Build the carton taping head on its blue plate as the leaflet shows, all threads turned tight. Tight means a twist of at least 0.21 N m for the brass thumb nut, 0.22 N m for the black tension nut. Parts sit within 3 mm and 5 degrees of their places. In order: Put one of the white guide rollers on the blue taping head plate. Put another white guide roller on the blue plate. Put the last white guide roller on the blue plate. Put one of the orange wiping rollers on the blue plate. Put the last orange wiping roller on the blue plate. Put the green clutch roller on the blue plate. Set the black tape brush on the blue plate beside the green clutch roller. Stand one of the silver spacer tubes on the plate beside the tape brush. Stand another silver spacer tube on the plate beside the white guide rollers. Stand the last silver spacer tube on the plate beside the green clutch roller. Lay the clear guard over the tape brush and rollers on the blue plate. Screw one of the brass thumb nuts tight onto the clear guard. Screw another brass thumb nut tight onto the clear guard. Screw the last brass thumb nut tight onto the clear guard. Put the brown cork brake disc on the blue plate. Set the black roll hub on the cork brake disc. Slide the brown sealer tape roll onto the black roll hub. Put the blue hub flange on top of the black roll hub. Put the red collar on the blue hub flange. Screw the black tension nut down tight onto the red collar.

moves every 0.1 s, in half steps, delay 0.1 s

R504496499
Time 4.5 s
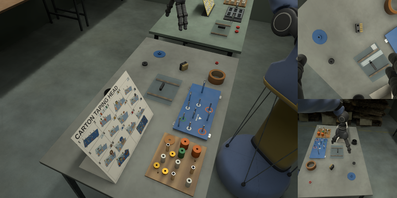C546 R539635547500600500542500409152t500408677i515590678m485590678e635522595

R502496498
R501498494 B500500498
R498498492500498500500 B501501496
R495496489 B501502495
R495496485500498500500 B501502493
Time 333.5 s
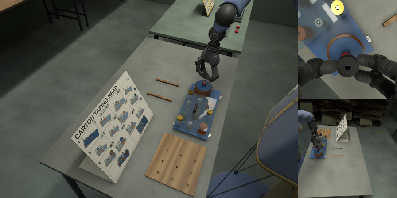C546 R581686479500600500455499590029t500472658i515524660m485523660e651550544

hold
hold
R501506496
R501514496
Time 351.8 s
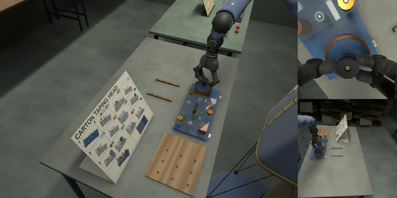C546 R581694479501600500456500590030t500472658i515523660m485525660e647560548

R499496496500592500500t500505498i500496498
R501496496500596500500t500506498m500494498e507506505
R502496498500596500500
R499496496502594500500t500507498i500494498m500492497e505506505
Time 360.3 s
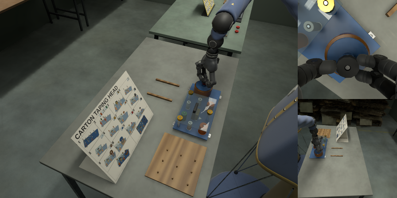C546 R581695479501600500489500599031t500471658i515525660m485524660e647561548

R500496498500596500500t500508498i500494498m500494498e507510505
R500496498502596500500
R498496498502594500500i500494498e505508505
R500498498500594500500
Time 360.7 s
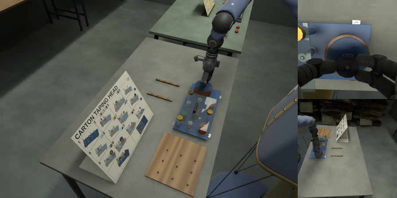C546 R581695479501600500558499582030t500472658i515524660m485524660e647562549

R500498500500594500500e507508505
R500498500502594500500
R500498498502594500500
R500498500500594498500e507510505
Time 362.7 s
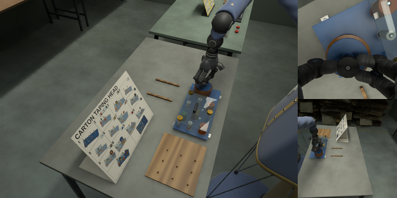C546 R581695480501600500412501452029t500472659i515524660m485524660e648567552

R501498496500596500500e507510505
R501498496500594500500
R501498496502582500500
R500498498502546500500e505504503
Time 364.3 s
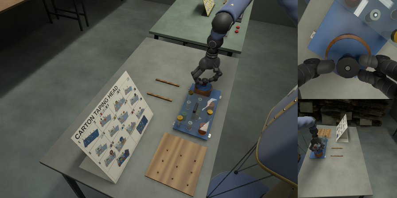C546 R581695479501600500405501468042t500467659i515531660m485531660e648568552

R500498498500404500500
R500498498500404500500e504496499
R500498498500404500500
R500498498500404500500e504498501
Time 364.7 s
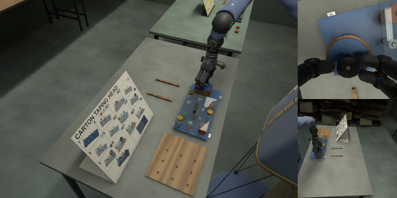C546 R581695480500600500451500413041t500467659i515531660m485531660e648566551

R499498496500406500500
R499498496500406500500e505498503
R502498498500404500500
R500496498500404500500e507498503
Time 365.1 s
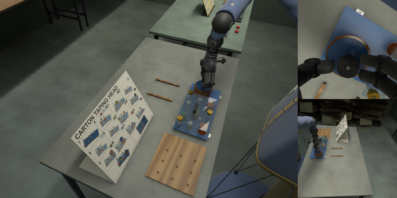C546 R581695480500600500521500402041t500468659i515531660m485531660e648566551

R499498496498404500500
R499498496500404500500e502496500
R501498496500404500500
R499496496500404500500e504496501
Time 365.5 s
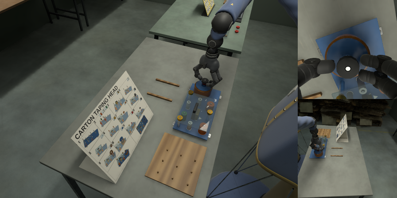C546 R581695480501600500581500442041t500468659i515531660m485531660e647564550

R500498498498404502500
R502496498498404502500e508496498
R501498496500406500500
R499496496500404500500
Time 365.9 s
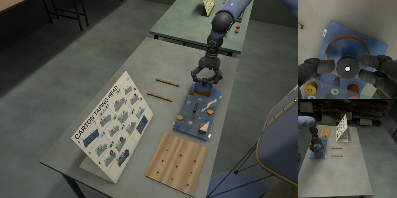C546 R581695480500600500599500511041t500468659i515531660m485531660e647563550

R501498496500404500500e504500501
R502498498500404502500
R502498498500404502500e506498501
R502498498500404500500
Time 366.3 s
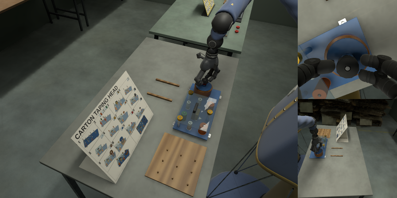C546 R581695479500600500567500575041t500468659i515531660m485531660e647562549

R501496496500406500500e504498501
R501498496498406500500
R502498498498404500500e508496500
R502498498500422500500
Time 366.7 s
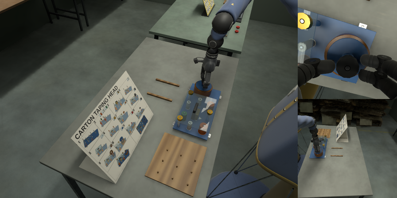C546 R581695479500600500500500600041t500468659i515531660m485531660e647561549

R500496498500460500500
R500496498500490500500
R502498498
hold
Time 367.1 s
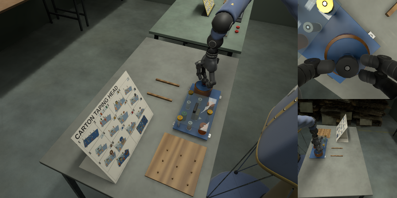C546 R581695479501600500473500596041t500468659i515531660m485531660e647560548

Rt500506500i500495500m500495500
R499496496
R499496496500502500500i500495500m500495500
R499498496500504500500t500498500i500495500m500495500
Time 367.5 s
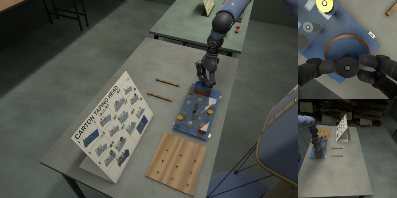C546 R581695479501600500474500597033t500471659i515527660m485527660e647560548

R500498498500506500500i500495500m500495500
R500498498500510500500t500500498i500499499m500499499
R501498496500520500500t500508497i500496498m500496498
R501498496502538500500t500513494i500493496m500492496
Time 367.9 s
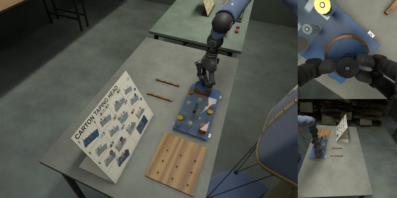C546 R581695479501600500479500598032t500469659i515524660m485524660e647561549

R501496496502558500500t500514494i500490496m500490495e502504502
R500496498500578500500t500514494i500489495m500488495
R500496498500590500500e510508506
R502496498502596500500i500489496
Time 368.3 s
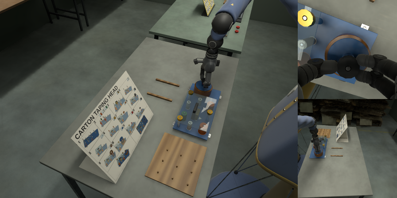C546 R581695479500600500529500596028t500473658i515524659m485524660e647562549

R500496498502596500500e505506505
R500496498500596500500
R502496498500596500500e510510506
R502496498502596500500
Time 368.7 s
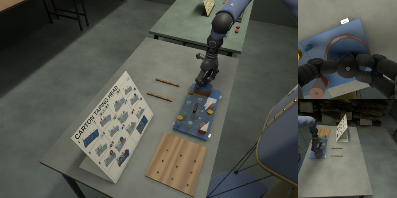C546 R581695479500600500586500552028t500473658i515524660m485524660e647563550

R502496498502596498500e503506503
R502496498500596498500
R502496498502596500500e508508507
R502496498502594500500
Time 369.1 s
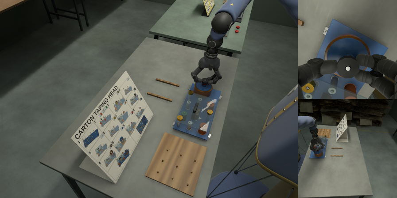C546 R581695479501600500598499481028t500473658i515523660m485524660e647564550

R502496498502594500500e505506503
R502496498500596500500
R502496498500596500500e507508503
R502496498500596500500
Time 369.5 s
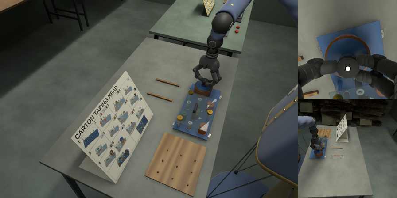C546 R581695479500600500561500421028t500473658i515523660m485524660e648565551

R501496496502596500500e505508505
R501496496500584498500
R501496496500568498500e507506505
R502496498500560500500
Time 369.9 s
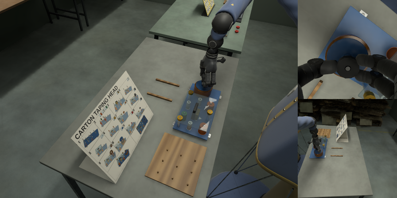C546 R581695479501600500499500400028t500473658i515523660m485524660e648566551

R501496496502556500500
R501496496502556500500e503504503
R501496496500556500500
R501496496500556500500
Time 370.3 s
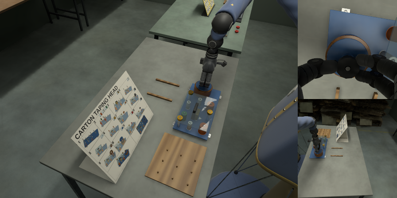C546 R581695479501600500459500409028t500473658i515523660m485524660e648567551

R502496498500558500500e506504501
R499496496500558500500
R498496498502558500500m500486494
R496496501500544500500
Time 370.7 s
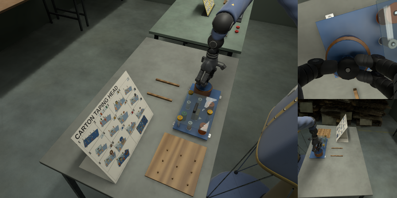C546 R582695479501600500425500433027t500473658i515520660m485526660e648568551

R495496503500520500500
hold
hold
R498496500500526500500
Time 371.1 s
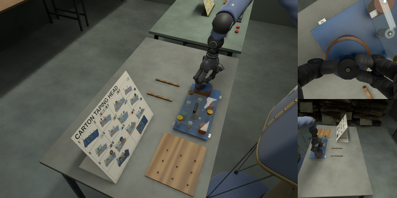C546 R582695479501600500417500444028t500473658i515521660m485525660e648568552

R498496500500548500500e506502501
R498496500500556500500
R497496503502554500500
R497496505500536500500
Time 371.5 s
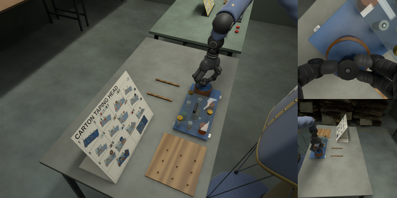C546 R582695478500600500404500473027t500473658i515519659m485527660e647568552

Rt500513495i500495497m500484493
hold
hold
Rt500506498i500497499m500492497
Rt500500499i500499500m500499500
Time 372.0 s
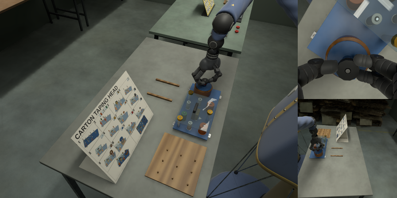C546 R582695478500600500402500482027t500473659i515519659m485527660e648568552

R499484506t500499500i500501500m500501500
R499470506t500497500i500503500m500502500
R499442504t500497500i500503499m500503500e529466494
R500418500t500492500i500509498m500508500e534450486
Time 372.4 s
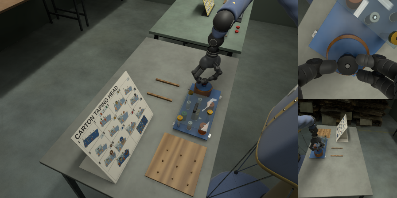C546 R581689480500600500401500483033t500470659i515524660m485529661e651564551

R501406496t500490506i500518511m500515513e538450486
R501406494t500483516i500524518m500520517e538454486
R499422496t500479516i500521515m500519513e532462489
R500444498t500475510i500521507m500520505
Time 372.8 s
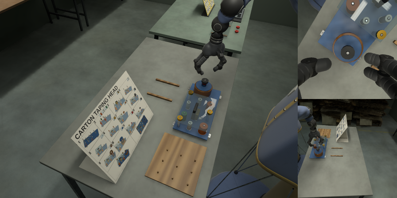C546 R582670479500600500401500483074t500452673i515548675m485550676e658553548

R500466500t500474504i500528503m500526502
R500480498t500471500i500526501m500531501
Rt500475501i500528501m500527501
hold
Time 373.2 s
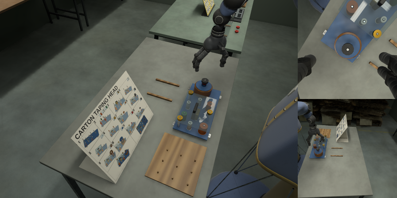C546 R581665479500600500401500483141t500417677i515579679m485583678e660551547

Rt500494501i500511500m500507500
Rt500495499
hold
Rt500498499
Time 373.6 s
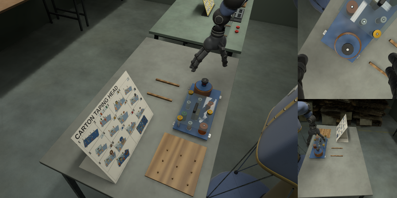C546 R581665479500600500401500483152t500409677i515590678m485591678e660551547

hold
hold
hold
hold
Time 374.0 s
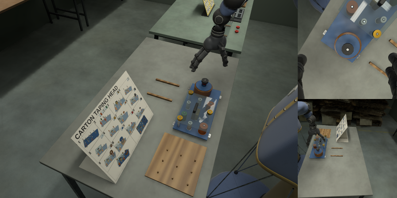C546 R581665479500600500401500483152t500408677i515590679m485591678e660551547

hold
hold
hold
hold
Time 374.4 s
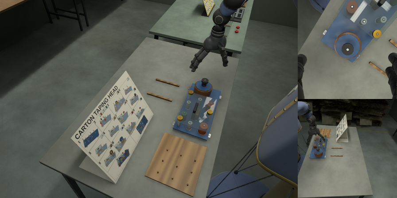C546 R581665479500600500401500483152t500408677i515590679m485591678e660551547

done
